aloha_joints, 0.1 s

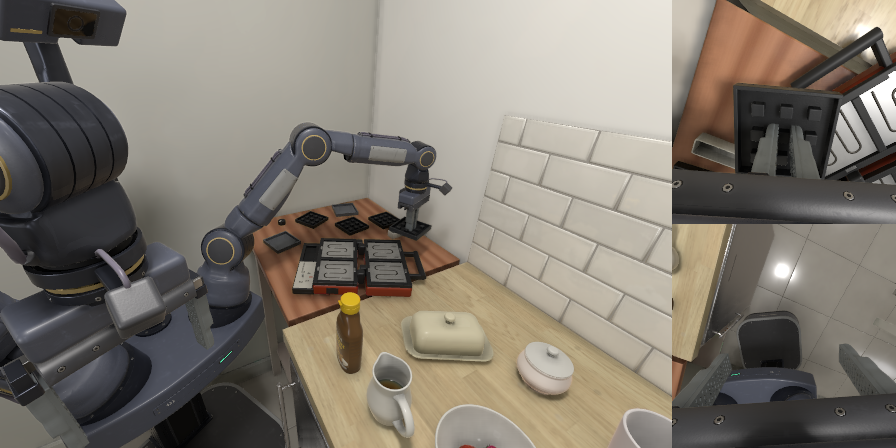R joints -20 16 11 71 -21 102 28, 422 -140 300, 0 0 -100, 0 -100 0, 110. L joints 32 29 -22 56 -2 80 -57, 399 624 116, 0 1 -100, -12 -99 -1, 11. Torso joints 502. Base. Camera 677 -188 568, -50 72 -48, 82 57 0
[0.565, 0.506, -0.379, 0.983, -0.043, 1.401, -0.990, 0.10, -0.344, 0.287, 0.186, 1.246, -0.361, 1.783, 0.481, 1.00, 0.502, 0.000, 0.000, 0.000]

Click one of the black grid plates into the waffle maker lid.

[0.447, 0.427, -0.415, 1.152, -0.078, 1.331, -0.749, 0.00, -0.344, 0.287, 0.186, 1.246, -0.361, 1.783, 0.481, 1.00, 0.502, 0.000, 0.000, 0.000]
